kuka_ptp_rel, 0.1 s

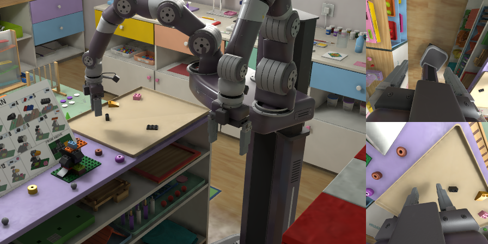R joints 48 52 20 79 1 29 -39, 359 -516 861, -1 1 -100, -16 -99 -1, 47. L joints 21 3 11 133 0 34 -3, 302 280 1075, 0 0 -100, 30 -95 0, 94. Torso joints 775. Base. Camera 1082 1265 1777, -48 -75 -45, -85 53 1

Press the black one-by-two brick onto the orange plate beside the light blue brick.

R: PTP_REL {A1 2.65, A2 1.43, A3 -0.42, A4 -1.57, A5 0.02, A6 0.54, A7 -0.45}
